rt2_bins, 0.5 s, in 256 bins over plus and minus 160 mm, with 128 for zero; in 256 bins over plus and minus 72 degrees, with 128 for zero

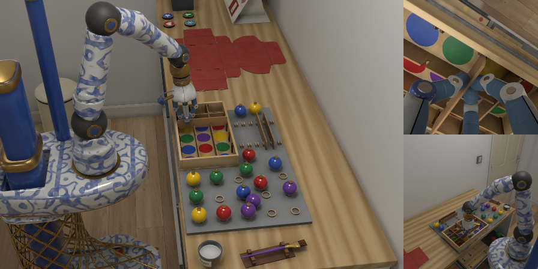R 376 146 81, 8 -8 -99, 0 100 -8, 0, tips 0 -10 147, 5 4 146, -7 4 146. Base. Camera 254 -1313 1191, 9 77 -63, 99 -12 0

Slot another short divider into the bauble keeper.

0 128 128 117 128 128 128 255 128 128 128 128 128 128 128 128 128 128 128 128
